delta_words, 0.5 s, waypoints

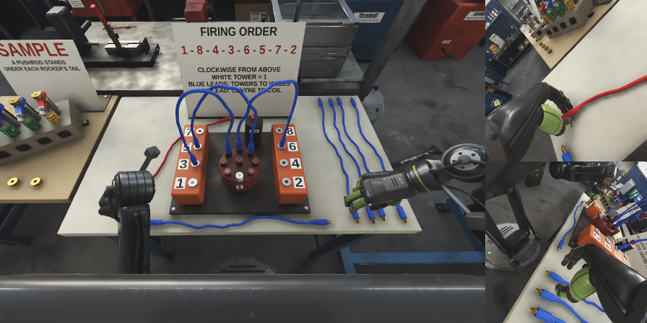R 319 517 188, 1 100 1, -100 1 0, 40, tips 15 19 124, 24 74 125, 6 74 125, -10 40 66, -21 39 59. L -311 553 206, 0 100 1, 98 0 -20, 10, tips 15 -33 124, 23 -59 125, 7 -58 125, -10 -43 56, -22 -42 51. Base. Head 0 57. Camera 1428, 0 84 54, 100 0 0

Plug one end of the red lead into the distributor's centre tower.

R right 0 tipaway 0t500500500i500501500m500500500r500500500l500500500 L right 0 open 29t500515500i500485500m500483500r500502504l501502503 B500500500
